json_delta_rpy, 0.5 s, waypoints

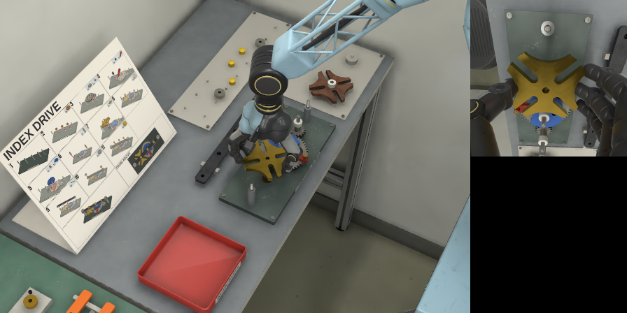R 625 0 82, -1 -1 -100, 100 2 -1, 78, tips 0 -55 176, 30 56 178, 0 46 178, -30 56 178. Base. Camera 154 940 1371, 32 -54 -78, -86 -51 0

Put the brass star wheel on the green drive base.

{"arm": {"position": {"x": -0.4, "y": -0.1, "z": -11.7}, "rotation": {"roll": -0.3, "pitch": -0.2, "yaw": 0.0}, "grip": 0.41, "thumb": {"thumb_x": 0.0, "thumb_y": 24.9, "thumb_z": -3.0}, "index": {"index_x": 0.0, "index_y": -13.6, "index_z": -0.9}, "middle": {"middle_x": 0.0, "middle_y": -15.6, "middle_z": -2.1}, "ring": {"ring_x": 0.0, "ring_y": -13.5, "ring_z": -0.9}}, "base": {"forward": -0.1, "left": 0.0, "turn_left": 0.0}}
